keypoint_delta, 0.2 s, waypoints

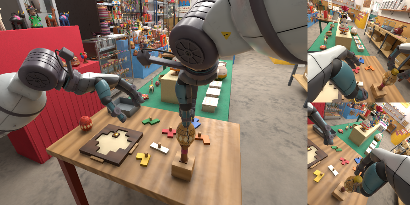R 82 247 387, 0 100 0, 24 0 97, 23, tips 21 34 153, 34 77 154, 8 78 155. L -85 249 449, 65 71 -26, -37 0 -93, 82, tips 21 -7 153, 33 -109 155, 9 -109 154. Base. Camera 470, -2 46 89, 100 4 0

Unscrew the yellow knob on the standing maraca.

R501500500478500497523500506t501493500i500510500m500510500 L500500500498500496502500505t500500500i500500500m500500500 B500500500
